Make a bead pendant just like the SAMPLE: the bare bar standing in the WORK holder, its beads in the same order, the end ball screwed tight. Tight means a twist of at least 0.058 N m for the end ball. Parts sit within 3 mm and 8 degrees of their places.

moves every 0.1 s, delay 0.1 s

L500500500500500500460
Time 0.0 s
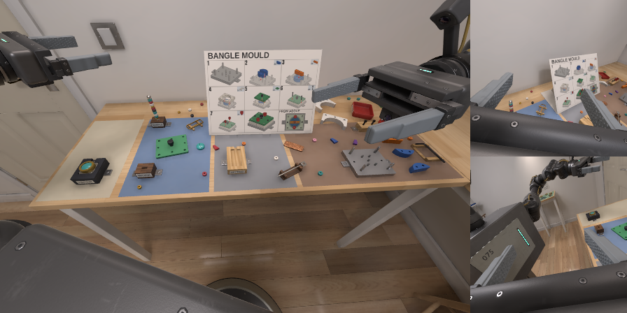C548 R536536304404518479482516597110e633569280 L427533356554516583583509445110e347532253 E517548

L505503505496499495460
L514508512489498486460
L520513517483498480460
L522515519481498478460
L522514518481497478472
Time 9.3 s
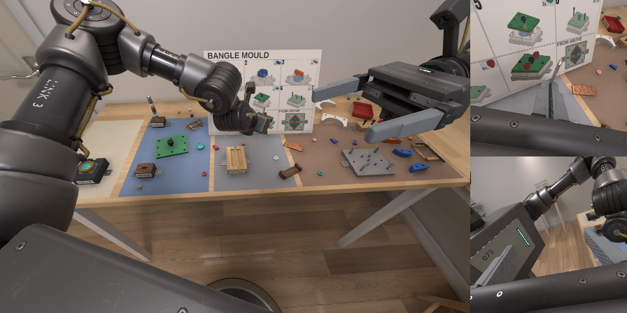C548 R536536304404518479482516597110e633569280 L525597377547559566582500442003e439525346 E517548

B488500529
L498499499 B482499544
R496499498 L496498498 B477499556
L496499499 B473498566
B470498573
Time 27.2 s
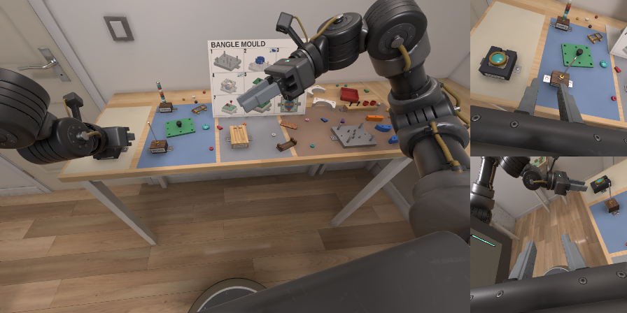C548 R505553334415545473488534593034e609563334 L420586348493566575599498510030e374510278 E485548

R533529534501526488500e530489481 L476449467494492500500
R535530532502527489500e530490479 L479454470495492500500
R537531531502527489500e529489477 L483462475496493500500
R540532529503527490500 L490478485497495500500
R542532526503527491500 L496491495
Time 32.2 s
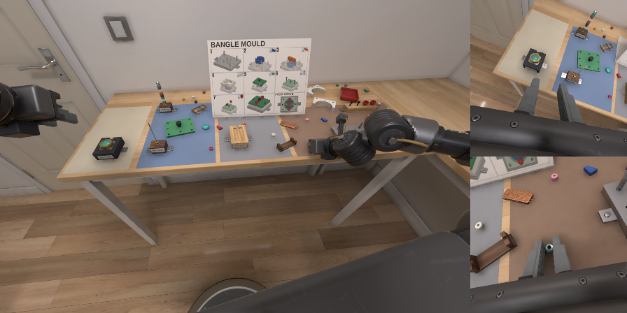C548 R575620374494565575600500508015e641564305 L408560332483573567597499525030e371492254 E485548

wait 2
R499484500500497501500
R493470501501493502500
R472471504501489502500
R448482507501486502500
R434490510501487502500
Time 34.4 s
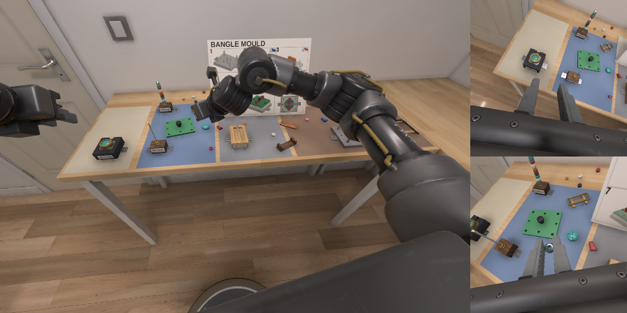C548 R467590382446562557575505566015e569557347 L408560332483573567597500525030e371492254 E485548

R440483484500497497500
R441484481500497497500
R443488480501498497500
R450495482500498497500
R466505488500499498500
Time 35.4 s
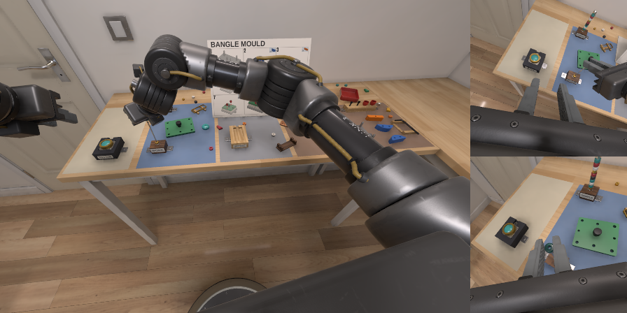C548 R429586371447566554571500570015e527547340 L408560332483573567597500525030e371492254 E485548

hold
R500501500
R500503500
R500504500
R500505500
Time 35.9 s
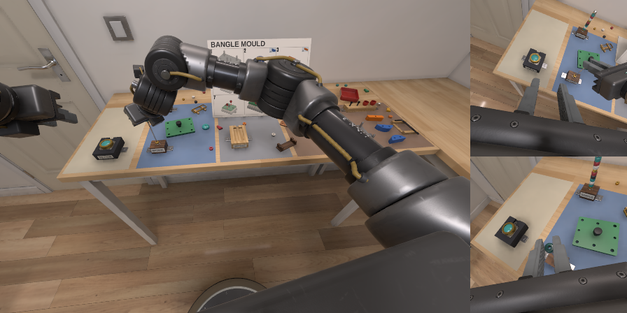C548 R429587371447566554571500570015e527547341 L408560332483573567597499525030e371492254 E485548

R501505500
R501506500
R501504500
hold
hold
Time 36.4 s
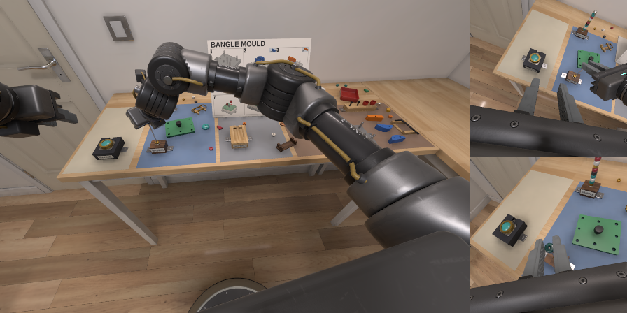C548 R429589371447566553571500570015e527549341 L408560332483573567597499525030e371492254 E485548

R500512500
R500524500
R500532500
R500531500
R500531500
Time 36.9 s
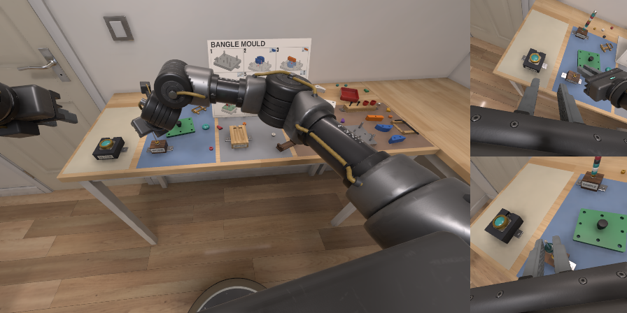C548 R429599371447566554571500570015e528554341 L408560332483573567597499525030e371492254 E485548

R500528500
R500520499
R501511499500500500515
R501503500
hold
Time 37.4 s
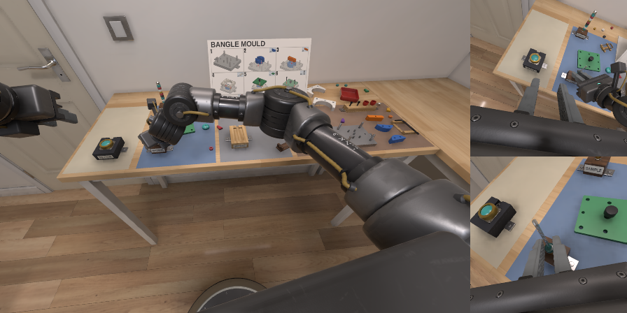C548 R429609371447566554571500570017e529562341 L408560332483573567597499525030e371492254 E485548

hold
hold
hold
R511494489501500500500
R523487480502501500500
R539480484504502501500
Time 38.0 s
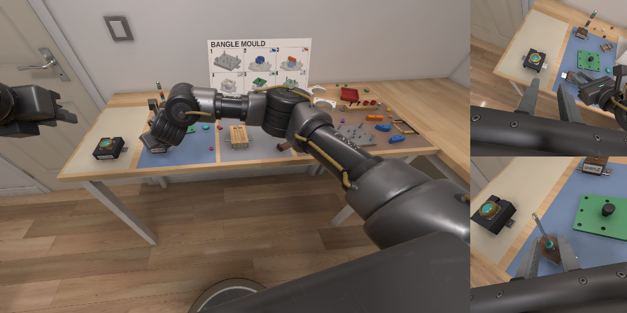C548 R432608368447565554571500570030e530562341 L408561332483573567597499525030e371492254 E485548

R552478494506503501500
R560481504506504501500e545485513
R563487508505505501500e548475511
R565495508503505500500e550469508
R566501506502505500500e552479505
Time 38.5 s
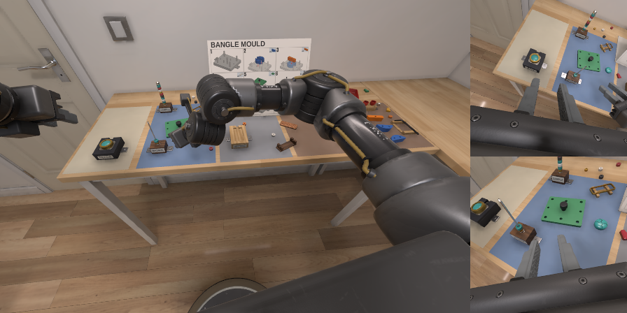C548 R459600367449559563575495565030e549556346 L408561332483573567597499525030e371492254 E485548

R566506506502506500500e550483502
R565508506501506500500e552488498
R566510506501506499500e554495495
R567511506500508499500
R565511507500511500500e544497492
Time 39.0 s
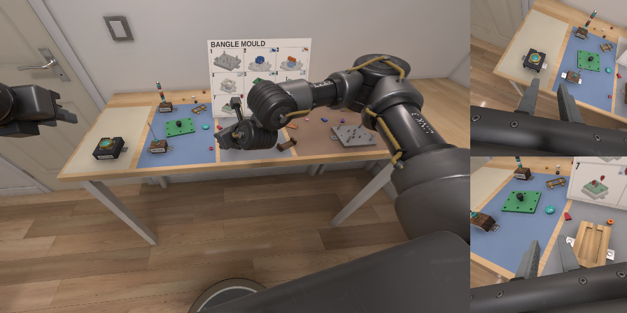C548 R493603369456557570581493558030e576548346 L408560332483573567597499525030e371492254 E485548

R564510510499515500500e532485491
R563508514497520501500e515465493
R561506517494524501500e502453493
R562507520493526501500e505456491
R559510521492524502500e516478490
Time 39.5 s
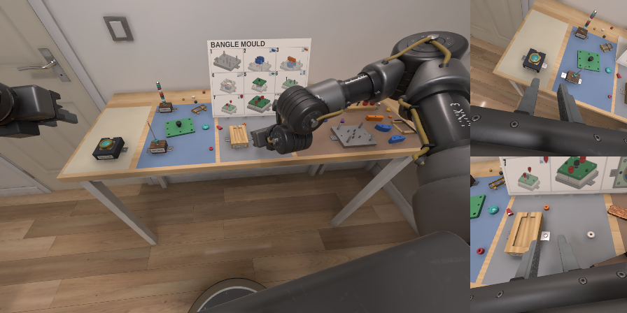C548 R525607375478560577596497529030e591537342 L408561332483573567597499525030e371492254 E485548

R544515522494517501500
R526518521496510501500e517516497
R511513513499504500500e509517500
hold
R499499500
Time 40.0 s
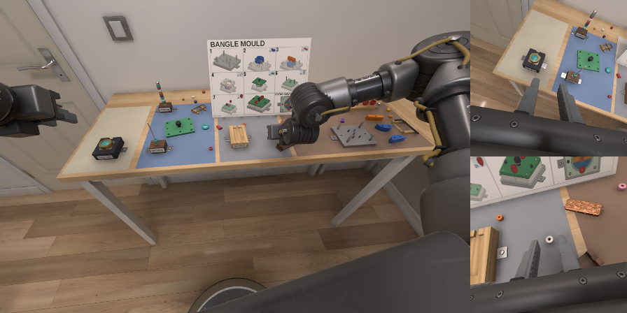C548 R540614384493565575600500508030e598537338 L408560332483573567597500525030e371492254 E485548

R499499500500500500500
hold
hold
hold
R499504505
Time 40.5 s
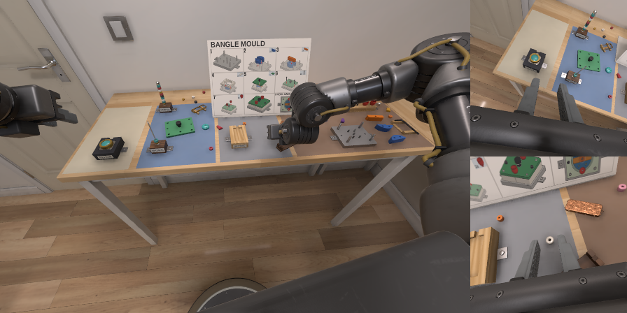C548 R540614384494565575600500508030e599537339 L408560332483573567597500525030e371492254 E485548

R499509511
R499513514
R500513512
R500510507
R500507503
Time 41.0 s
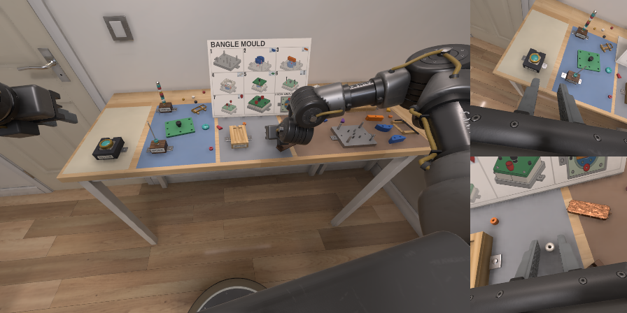C548 R540619389494566575600500508030e600542339 L408560332483573567597499525030e371492254 E485548

hold
R500502500
hold
R500501500500500500471
hold
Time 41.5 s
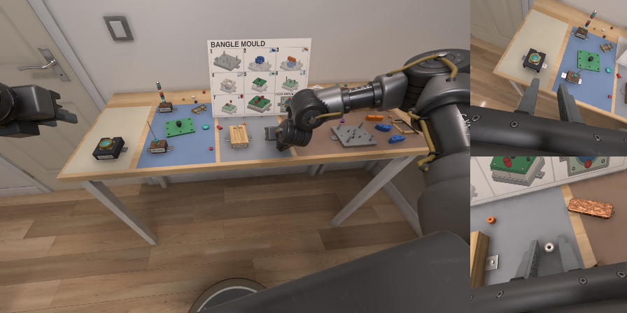C548 R540620390494565575600500508030e600544339 L408560332483573567597499525030e371492254 E485548

hold
hold
hold
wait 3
R499483500500499500500
R494466499501497500500
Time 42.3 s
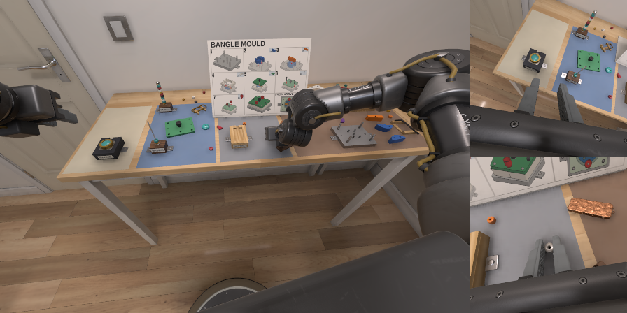C548 R540620390494565575600500509014e600544339 L408560332483573567597499525030e371492254 E485548

R476459495501493500500
R456461490502490500500e474470505
R443465489502488501500
R440467489502487501500
R439467488502486501500
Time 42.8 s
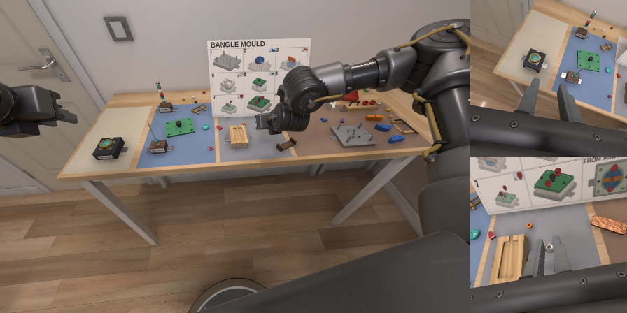C548 R528604387485564576598500519014e592531340 L408560332483573567597500525030e371492254 E485548

R440467487502486501500
R440466487503486501500e468480501
R442468487503486501500e471481499
R447471488502487501500e476485498
R456476490502489501500e480490499
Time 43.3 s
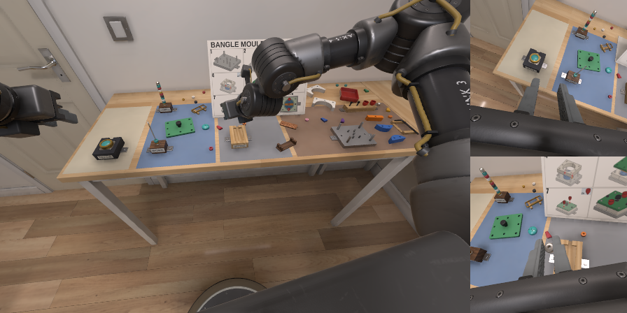C548 R495586381465560572590500544014e576522341 L408561332483573567597500525030e371492254 E485548

R475485494501493501500
R491494498
hold
hold
hold
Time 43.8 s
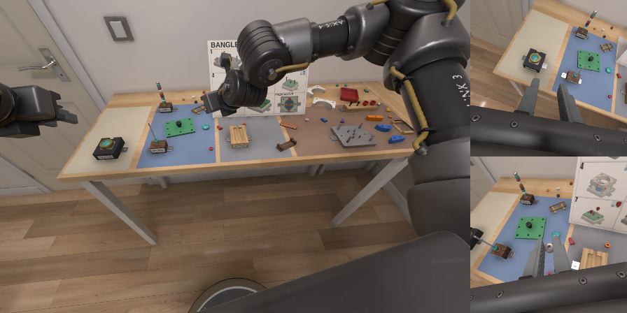C548 R482579378457559568584500554014e570519341 L408561332483573567597499525030e371492254 E485548

B501500498
B503500491
B507500480
R502501501 B511500468
B515499457
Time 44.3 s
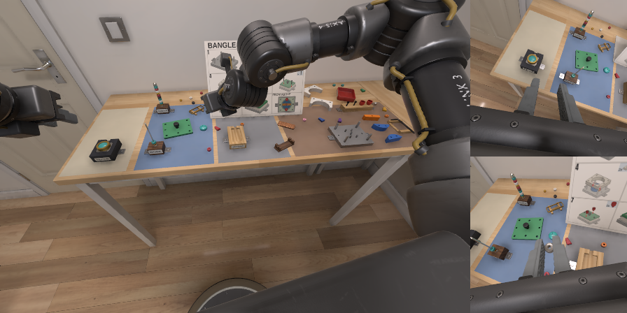C548 R483579378457559569585500553014e571519342 L408561332483573567597499525030e371492255 E485548

R502501502 L502500503 B518499448
B521499441
B523499434
R501500500 B525498427
B527498422
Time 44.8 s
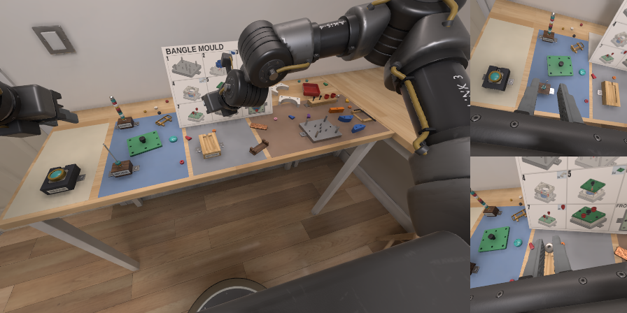C548 R483580378457559568585500553014e571519341 L408561332483573567597499525030e372492255 E485548

R502500500 L502500501 B529498418
B530498417
B530498416
B530498417
B529498419
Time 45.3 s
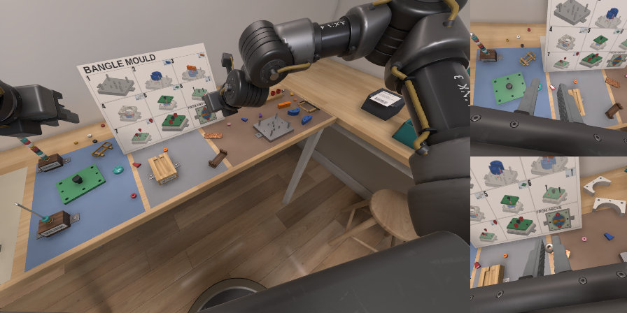C548 R483580378457559568584500553014e572519341 L408561332483573566597499525030e372492255 E485548

B527498422
B525498427
L500499498 B523498434
B521498443
R499499499 B518499452
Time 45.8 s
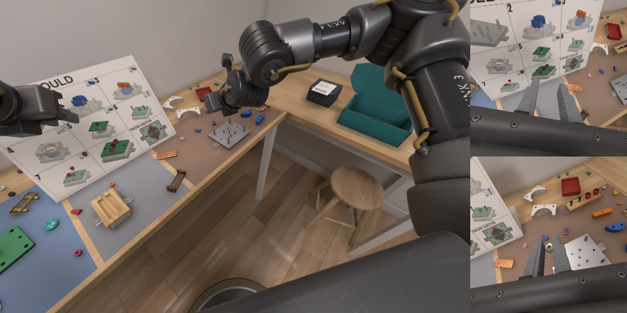C548 R483580378456559568584500554014e571519341 L408561332483573566597500525030e371492254 E485548

B514499462
L499500498 B510499472
R499499498 B507499481
L499499498
R498499499 B500499503
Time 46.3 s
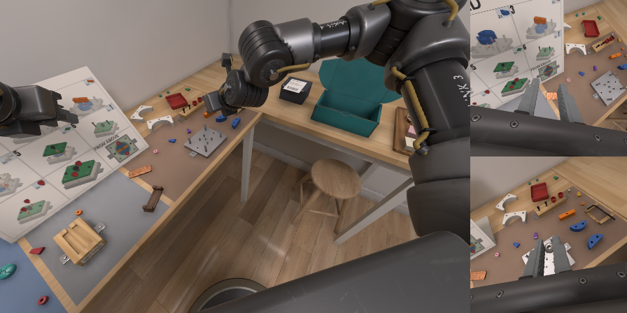C548 R483580378456559568584500554014e571519341 L408561332483573566597500525030e371492254 E485548

B499499512
L499500498 B500499520
L499500499 B500499529
L499500500 B500499537
R499500500 B500499544
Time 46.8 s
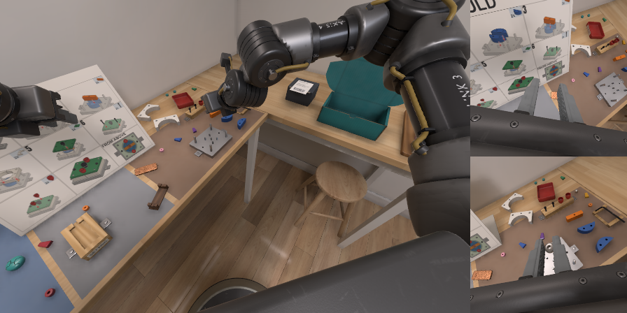C548 R482580378456559568584500554014e570519341 L408561332483573567597500525030e371492254 E485548

L499500498 B500499551
R499500499 B500499559
R499500499 L499500499 B500499564
B500499569
R499499500 B500499575
